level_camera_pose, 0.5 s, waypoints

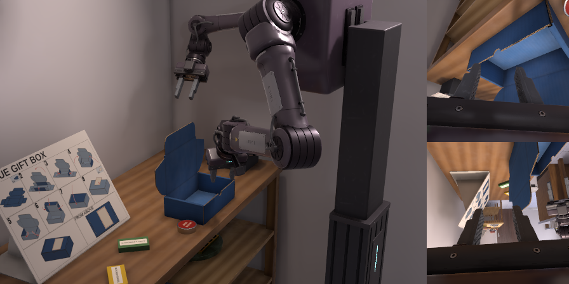R -98 542 1929, -25 65 -72, 95 1 -32, 40. L 27 704 1613, -10 85 52, -97 4 -26, 48. Base. Camera 1642, 0 35 94, 100 0 0
R475636732475565428595501468040 L507676653490585552403504474048 B500500500

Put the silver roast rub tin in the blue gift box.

L501682639503588547400500508061
